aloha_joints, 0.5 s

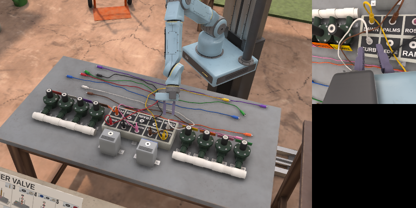R joints -10 46 31 104 -13 -8 -13, 578 381 112, 40 61 -69, 83 -56 -2, 27. Torso joints 523. Base. Camera 1264 1303 1268, -39 -60 -69, -86 52 3
[-0.170, 0.804, 0.536, 1.811, -0.230, -0.144, -0.234, 0.37, 0.523, 0.000, 0.000, 0.000]

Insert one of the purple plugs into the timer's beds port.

[-0.278, 0.647, 0.476, 1.906, -0.040, 0.069, -0.053, 0.37, 0.523, 0.000, 0.000, 0.000]
